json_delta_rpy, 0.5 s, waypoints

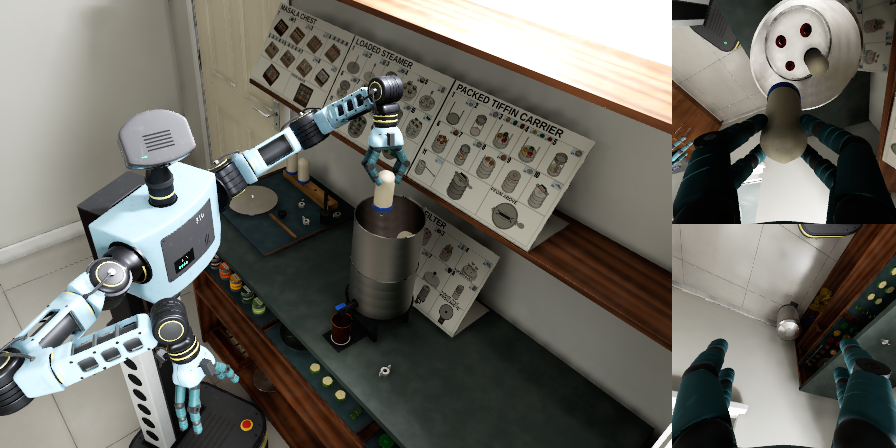R 383 -310 332, 29 0 -96, 0 100 -1, 112, tips 18 -67 131, 19 66 131, -19 66 131, -19 -66 131. L 516 310 565, 21 -27 -94, 78 63 -1, 31, tips 19 23 130, 19 -24 131, -19 -25 130, -19 24 131. Base. Camera 850 -799 1317, -30 72 -62, 91 42 5

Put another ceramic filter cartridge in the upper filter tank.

{"right": {"position": {"x": -0.4, "y": 0.0, "z": 0.2}, "index": {"index_x": 0.0, "index_y": 0.6, "index_z": -0.2}, "middle": {"middle_x": 0.0, "middle_y": -0.5, "middle_z": 0.0}}, "left": {"position": {"x": 30.1, "y": -9.8, "z": -90.5}, "rotation": {"roll": -0.2, "pitch": -0.6, "yaw": -5.0}, "grip": 0.15, "thumb": {"thumb_x": -0.7, "thumb_y": -14.6, "thumb_z": -4.2}, "index": {"index_x": 1.0, "index_y": 23.0, "index_z": -9.0}, "middle": {"middle_x": 1.0, "middle_y": 23.0, "middle_z": -9.0}, "ring": {"ring_x": 1.0, "ring_y": -23.0, "ring_z": -9.0}}, "base": {"forward": 0.0, "left": -0.1, "turn_left": 0.0}}
